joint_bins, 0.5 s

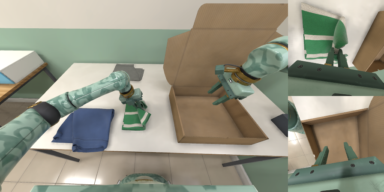R joints 133 71 -124 121 -107 85 -69, 434 -313 240, 16 14 -98, 99 0 16, 50. L joints 67 25 -69 96 101 -96 91, 478 33 102, -1 -35 -94, -2 -94 35, 13. Torso joints 313. Base. Head 0 49. Camera 154 0 566, 66 0 -75, 0 -100 0

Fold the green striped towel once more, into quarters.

128 128 128 128 128 128 128 116 90 158 159 130 133 171 62 15 128 128 128 128 128 128
